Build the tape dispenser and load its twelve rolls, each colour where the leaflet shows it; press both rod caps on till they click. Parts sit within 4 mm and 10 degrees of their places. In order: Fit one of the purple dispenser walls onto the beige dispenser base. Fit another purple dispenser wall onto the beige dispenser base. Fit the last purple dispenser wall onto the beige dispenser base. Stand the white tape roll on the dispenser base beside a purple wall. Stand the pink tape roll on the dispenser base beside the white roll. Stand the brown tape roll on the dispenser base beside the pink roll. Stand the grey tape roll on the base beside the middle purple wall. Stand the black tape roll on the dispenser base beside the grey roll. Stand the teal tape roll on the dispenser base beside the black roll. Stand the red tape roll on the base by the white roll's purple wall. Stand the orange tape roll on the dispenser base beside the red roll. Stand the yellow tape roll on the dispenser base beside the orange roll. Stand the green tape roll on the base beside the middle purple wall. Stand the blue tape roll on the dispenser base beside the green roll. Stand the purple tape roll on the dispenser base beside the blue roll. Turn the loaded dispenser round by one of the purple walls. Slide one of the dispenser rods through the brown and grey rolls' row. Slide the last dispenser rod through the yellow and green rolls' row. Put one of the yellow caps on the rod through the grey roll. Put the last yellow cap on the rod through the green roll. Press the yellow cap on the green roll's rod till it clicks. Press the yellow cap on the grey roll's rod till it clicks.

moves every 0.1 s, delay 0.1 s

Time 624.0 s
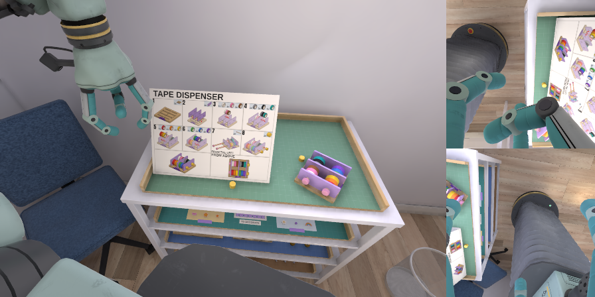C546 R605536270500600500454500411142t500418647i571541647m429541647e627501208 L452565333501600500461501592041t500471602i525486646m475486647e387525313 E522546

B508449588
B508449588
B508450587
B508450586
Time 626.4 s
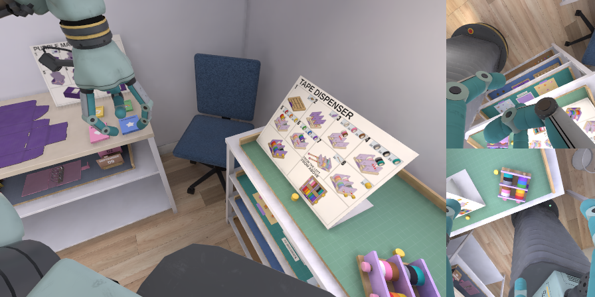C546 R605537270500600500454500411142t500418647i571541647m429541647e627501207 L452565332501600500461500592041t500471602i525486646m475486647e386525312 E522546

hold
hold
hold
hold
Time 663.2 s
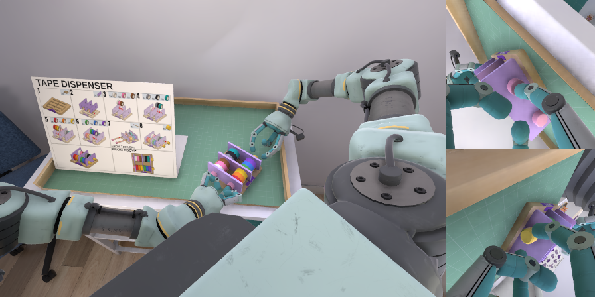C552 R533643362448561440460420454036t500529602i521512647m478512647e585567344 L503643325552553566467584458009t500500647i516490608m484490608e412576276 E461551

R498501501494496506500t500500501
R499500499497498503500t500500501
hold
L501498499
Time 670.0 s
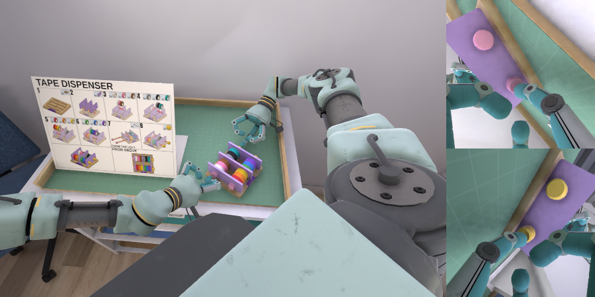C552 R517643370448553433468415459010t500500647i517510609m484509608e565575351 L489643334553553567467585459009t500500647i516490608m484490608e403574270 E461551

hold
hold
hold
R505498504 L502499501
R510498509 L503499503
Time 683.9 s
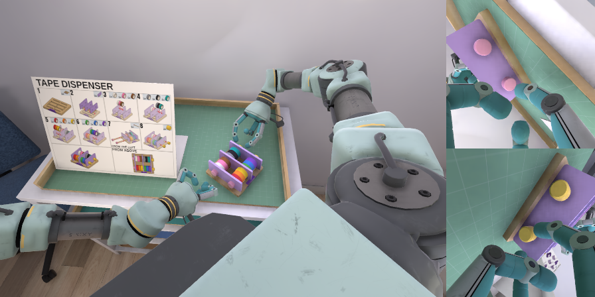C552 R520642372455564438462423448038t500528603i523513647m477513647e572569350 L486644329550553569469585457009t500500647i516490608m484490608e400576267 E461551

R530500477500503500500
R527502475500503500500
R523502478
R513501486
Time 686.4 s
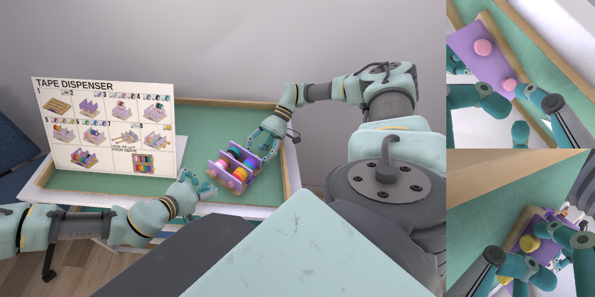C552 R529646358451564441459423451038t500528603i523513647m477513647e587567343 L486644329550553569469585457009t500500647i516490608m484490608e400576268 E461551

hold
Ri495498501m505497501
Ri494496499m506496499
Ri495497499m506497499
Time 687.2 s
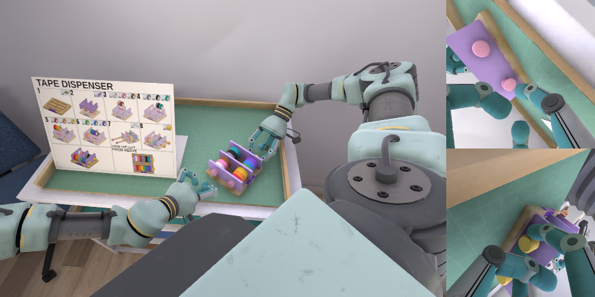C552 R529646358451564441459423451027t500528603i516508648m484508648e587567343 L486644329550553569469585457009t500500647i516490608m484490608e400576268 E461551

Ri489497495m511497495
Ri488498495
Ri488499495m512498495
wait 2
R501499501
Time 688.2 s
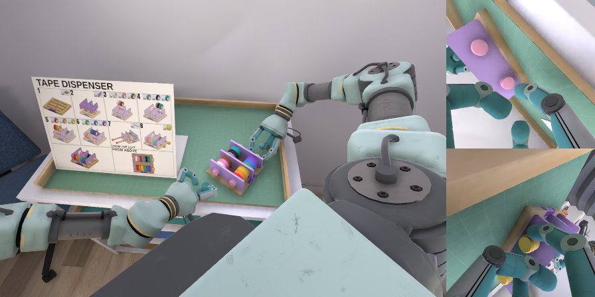C552 R530646359451564441459423451027t500528603i516509647m484509648e587567343 L486644329550553569469585457009t500500647i516490608m484490608e400576268 E461551

hold
hold
hold
Ri504502499m496502499
hold
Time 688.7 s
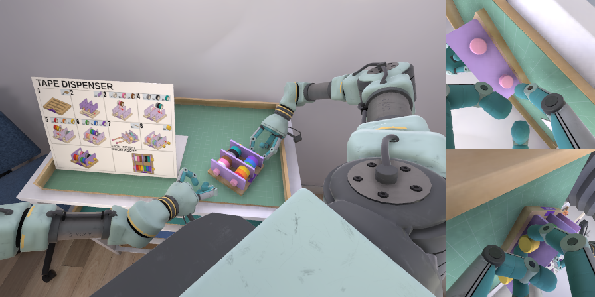C552 R530646360451564441459423451028t500528603i517509647m484509648e587567343 L486644329550553569469585457009t500500647i516490608m484490608e400576268 E461551

Ri504503499m496503499
R500498498i506503500m494503500
Ri504503501m496503500
Rm498501500
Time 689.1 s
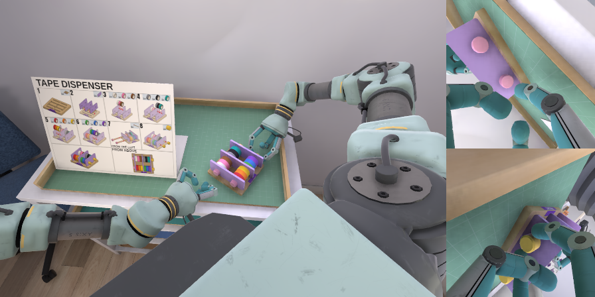C552 R530646360451564441459423451037t500528603i523512647m478513647e587567343 L486644329550553569469585457009t500500647i516490608m484490608e400576267 E461551

Ri500501500
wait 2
R505491504 L498488496
R510483510 L495476493e493478502
R513472514 L493463490e489465502
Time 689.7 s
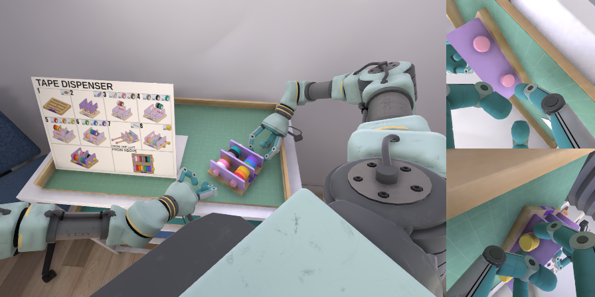C552 R532644361451564441458423451038t500528603i523513647m477513647e587566343 L485640328550553569469585457009t500500647i516490608m484490608e399573267 E461551

R512466514 L492456487e488460500
R510457513 L492453487e487456498
R510452512 L491454487e489458496
R509450511 L493462489e491464496
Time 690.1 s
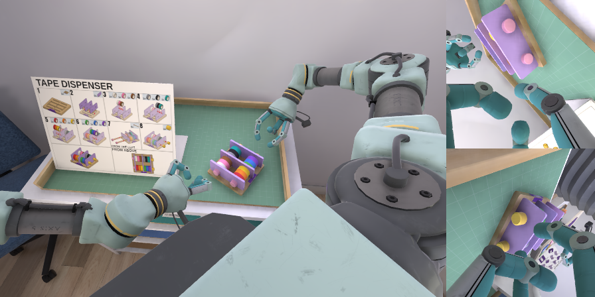C552 R536629367451564441458423451038t500528603i523513647m477513647e590560342 L482624324550553569469585457009t500500647i516490608m484490608e394558267 E461551

R509452510e502484501 L494470491e494472496
R507460508 L497482494
R505468506
R502482502
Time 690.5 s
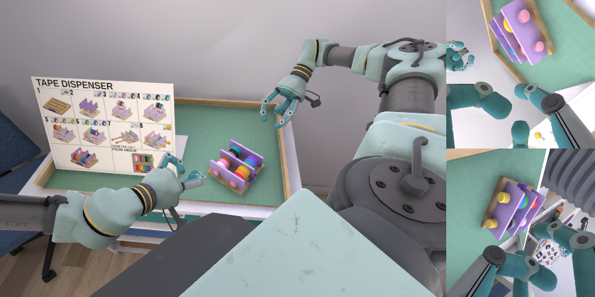C552 R539614371451564442458424451038t500528603i523513647m477513647e591555342 L480616322550553569469585457009t500500647i516490608m484490608e392550266 E461551

hold
L500499499
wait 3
R500498498 Li500500501m500500501
Lt500512504i503498511m497498511
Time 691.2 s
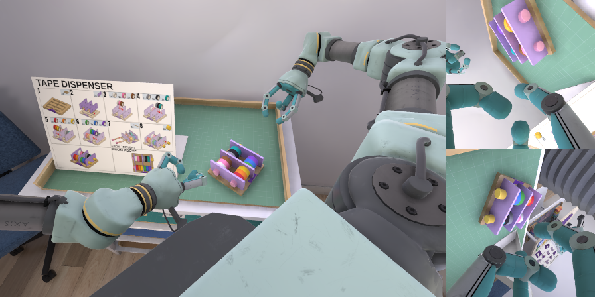C552 R540613371451564441459423451038t500528603i523513647m477513647e591555341 L480616322550553569469585457009t500500647i516490608m484490608e392550266 E461551

Lt500538508i518490531m482490531
Lt500560505i540477537m460477537
Lt500563496i548473524m452473524
Lt500544492i533481508m467481508
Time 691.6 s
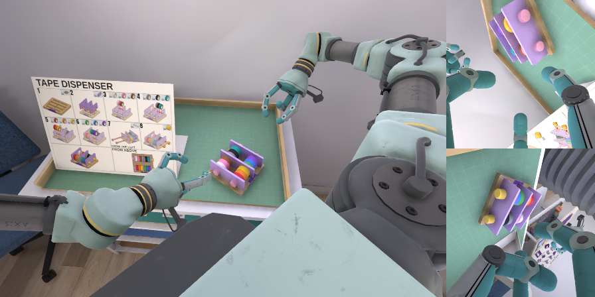C552 R540612371451564441459423451038t500528603i523513647m477513647e592555341 L480616322550553569469585457105t500560654i553469648m447469648e392550266 E461551

Lt500522493i518490499m482490499
hold
Lm497498499
Rt500500501i501500500m499500500
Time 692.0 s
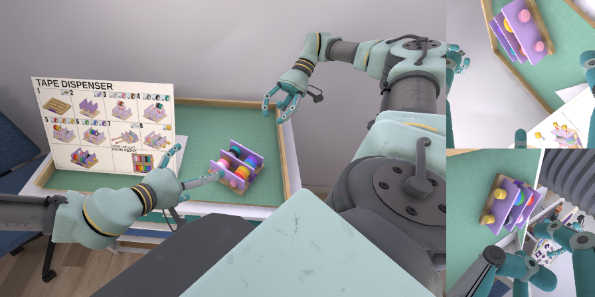C552 R540612371451564441459423451038t500528603i523513647m477513647e592555341 L480616322550553569469585457142t500582647i571459647m429459647e392550266 E461551

Rt500492514i507504502m493504502
Rt500460542i523513505m478513505
Rt500419546i538522503m463522503
Rt500406525i539522497m461523497
Rt500435503i527515495m473516495
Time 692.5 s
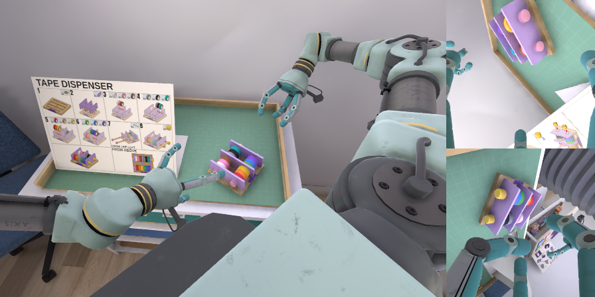C552 R540612371451564441459423451084t500469651i552530652m449530652e592555341 L480616322550553569469585457142t500582647i571459647m429459647e392550266 E461551

Rt500466493
Ri505503498
hold
hold
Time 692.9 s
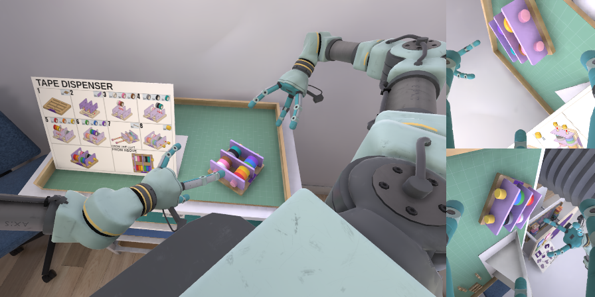C552 R540612371451564441459423451142t500419647i571541647m429541647e592555341 L480616322550553569469585457142t500582647i571459647m429459647e392550266 E461551

hold
hold
hold
hold
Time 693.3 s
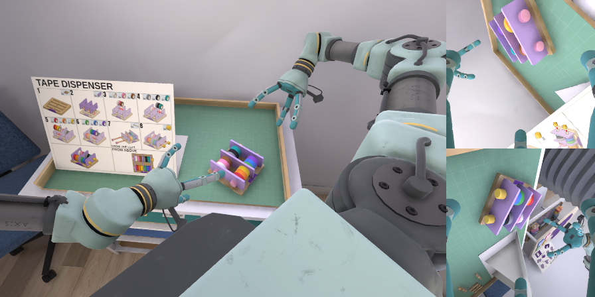C552 R540612371451564441459423451142t500418646i571541647m429541647e592555341 L480616322550553569469585457142t500582647i571459647m429459647e392550266 E461551

hold
hold
hold
hold
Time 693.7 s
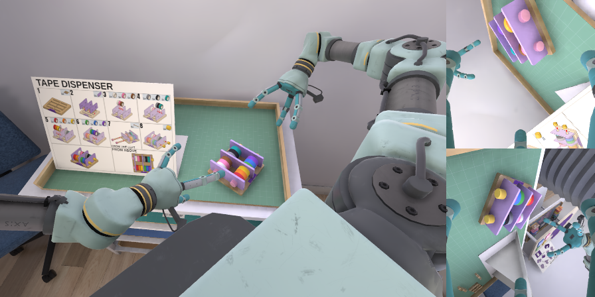C552 R540612371451564441459423451142t500418646i571541647m429541647e592555341 L480616322550553569469585457142t500582647i571459647m429459647e392550266 E461551

hold
hold
hold
hold
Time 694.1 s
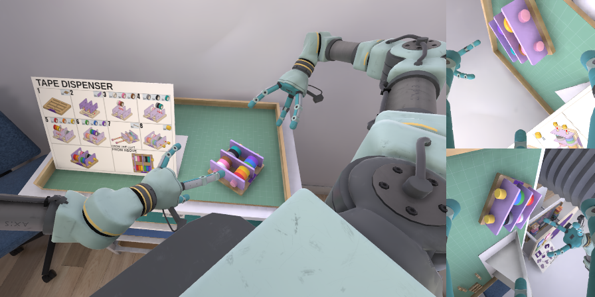C552 R540612371451564441459423451142t500418646i571541647m429541647e592555341 L480616322550553569469585457142t500582647i571459647m429459647e392550266 E461551

done
